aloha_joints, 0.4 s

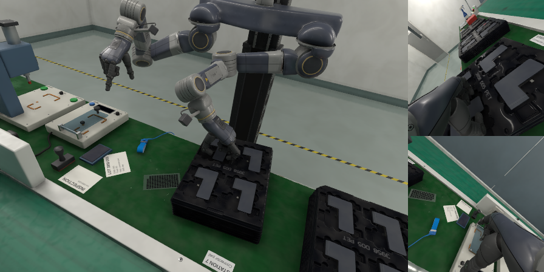R joints 75 70 -48 114 67 -101 20, 429 -348 206, 1 0 -100, 100 0 1, 72, tips 15 -12 123, 15 106 124, 6 44 74, -10 40 66, -22 39 59. L joints -72 79 83 72 -114 -97 94, 454 54 67, 0 0 -100, 12 -99 0, 27, tips 16 -18 107, 16 -77 108, 6 -43 71, -10 -40 61, -21 -39 57. Torso joints 446. Camera 992 221 563, -74 -31 -60, -44 89 9
[-1.256, 1.376, 1.455, 1.262, -1.996, -1.692, 1.648, 0.28, 0.016, -0.018, 0.107, 0.016, -0.077, 0.108, 0.006, -0.043, 0.071, -0.010, -0.040, 0.061, -0.021, -0.039, 0.057, 1.307, 1.219, -0.846, 1.988, 1.175, -1.760, 0.358, 0.75, 0.015, -0.012, 0.123, 0.015, 0.106, 0.124, 0.006, 0.044, 0.074, -0.010, 0.040, 0.066, -0.022, 0.039, 0.059, 0.446]

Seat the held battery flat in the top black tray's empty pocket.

[-1.226, 1.425, 1.400, 1.241, -2.029, -1.739, 1.606, 0.37, 0.015, -0.012, 0.111, 0.015, -0.082, 0.112, 0.006, -0.044, 0.074, -0.010, -0.040, 0.066, -0.022, -0.039, 0.059, 1.307, 1.219, -0.846, 1.988, 1.174, -1.760, 0.358, 0.75, 0.015, -0.012, 0.123, 0.016, 0.105, 0.124, 0.006, 0.043, 0.074, -0.010, 0.040, 0.066, -0.022, 0.039, 0.059, 0.446]
